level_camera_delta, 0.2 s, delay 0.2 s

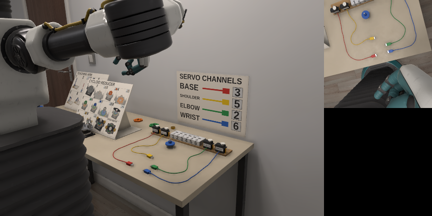R -135 84 811, -85 48 23, 52 84 16, 16, tips 15 24 124, 15 67 125, 6 43 74, -10 40 66, -21 39 60. Base. Camera 492, -1 27 96, 100 4 0

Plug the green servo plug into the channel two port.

R488521526480539548485t500508499i500493499m500500499r500500499l500500500 B500500500
